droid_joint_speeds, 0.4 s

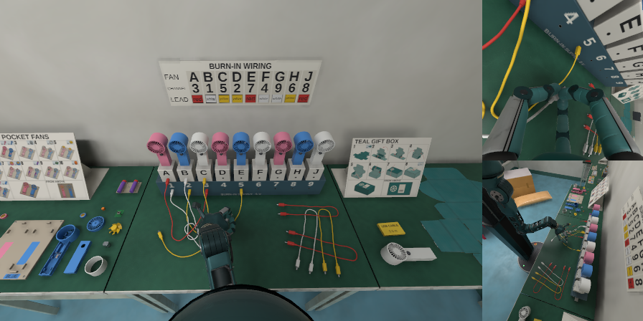R joints -17 -7 128 6 -78 90, 473 47 83, 69 -37 -63, -13 -91 40, 1, tips 0 -13 150, 1 0 144, -11 7 151. Torso joints 660. Base. Head 0 46. Camera 111 0 757, 70 0 -72, 0 -100 0

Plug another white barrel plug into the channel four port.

[0.55, 0.26, -0.47, 0.94, -0.11, -1.45, 0.99, 0.000, 0.000, 0.000, 0.002, 0.000, 0.000, 0.000, -0.003, 0.000, 0.000, 0.000, 0.000, 0.000, 0.00, 0.00]
